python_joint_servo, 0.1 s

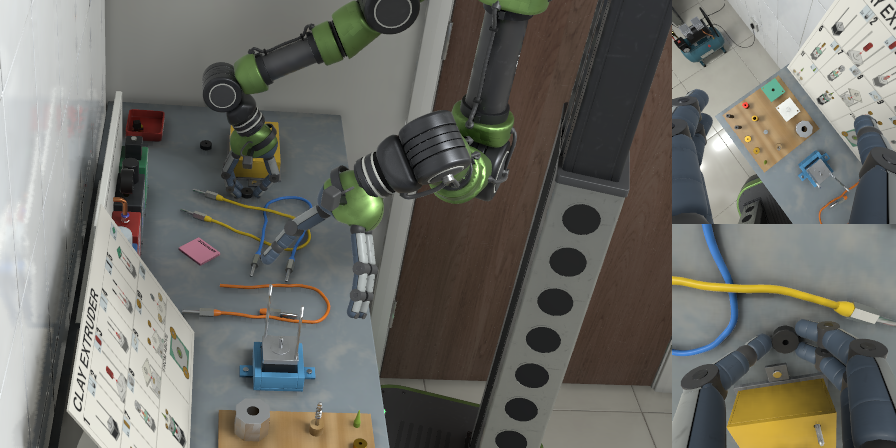R joints -22 31 32 6 -100 9, 496 -45 18, 3 0 -100, 98 21 3, 21, tips 0 -20 146, 12 19 147, -12 17 147. L joints 80 -6 136 48 -102 86, 249 584 364, 23 51 -83, 91 -42 0, 126, tips 0 75 145, 12 -74 147, -12 -74 147. Torso joints 844. Base. Camera 91 1661 1281, 10 -79 -60, -97 -21 12
right.servo_j([-0.377, 0.539, 0.558, 0.102, -1.752, 0.150])
right.gripper.move(0.021)
right.move_thumb(0.000, -0.020, 0.146)
right.move_index(0.012, 0.019, 0.147)
right.move_middle(-0.012, 0.017, 0.147)
left.servo_j([1.393, -0.110, 2.377, 0.845, -1.787, 1.495])
left.gripper.move(0.126)
left.move_thumb(0.000, 0.075, 0.145)
left.move_index(0.012, -0.074, 0.147)
left.move_middle(-0.012, -0.074, 0.147)
torso.move(0.844)
base.move(0.000, 0.000, 0.000)

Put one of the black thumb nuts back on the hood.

right.servo_j([-0.377, 0.502, 0.654, 0.103, -1.810, 0.156])
right.gripper.move(0.008)
right.move_thumb(0.000, -0.008, 0.142)
right.move_index(0.012, 0.010, 0.144)
right.move_middle(-0.012, 0.007, 0.144)
left.servo_j([1.394, -0.110, 2.378, 0.846, -1.788, 1.495])
